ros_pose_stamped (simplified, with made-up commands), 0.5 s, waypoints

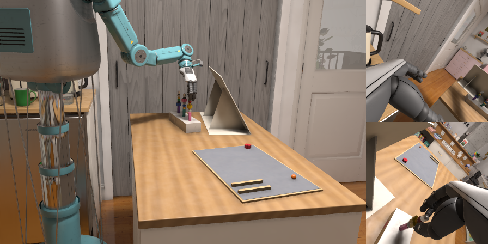R 334 -502 156, -1 1 -100, -88 -48 0, 22, tips 15 28 125, 23 65 125, 6 65 125. L 326 252 299, -8 -92 -37, -99 4 12, 96, tips 15 12 123, 21 -106 124, 4 -106 125. Base. Camera -1132 -957 463, 91 31 -27, 32 -95 2
right_pose: {position: {x: 0.3344, y: -0.5019, z: 0.1561}, orientation: {x: -0.861, y: 0.509, z: 0.004, w: 0.001}}
right_gripper: {position: 0.0223}
right_thumb: {thumb_x: 0.0145, thumb_y: 0.0281, thumb_z: 0.1246}
right_index: {index_x: 0.0234, index_y: 0.0652, index_z: 0.1251}
right_middle: {middle_x: 0.0064, middle_y: 0.0655, middle_z: 0.1254}
left_pose: {position: {x: 0.3257, y: 0.2523, z: 0.2987}, orientation: {x: 0.597, y: -0.574, z: 0.350, w: 0.438}}
left_gripper: {position: 0.0960}
left_thumb: {thumb_x: 0.0152, thumb_y: 0.0120, thumb_z: 0.1231}
left_index: {index_x: 0.0212, index_y: -0.1056, index_z: 0.1242}
left_middle: {middle_x: 0.0041, middle_y: -0.1062, middle_z: 0.1253}
base: {forward: 0.0000, left: 0.0000, turn_left: 0.000}

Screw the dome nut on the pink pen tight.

right_pose: {position: {x: 0.3333, y: -0.5014, z: 0.1560}, orientation: {x: -0.861, y: 0.509, z: 0.004, w: 0.001}}
right_gripper: {position: 0.0048}
right_thumb: {thumb_x: 0.0153, thumb_y: 0.0382, thumb_z: 0.1246}
right_index: {index_x: 0.0234, index_y: 0.0575, index_z: 0.1252}
right_middle: {middle_x: 0.0064, middle_y: 0.0559, middle_z: 0.1254}
left_thumb: {thumb_x: 0.0151, thumb_y: 0.0119, thumb_z: 0.1231}
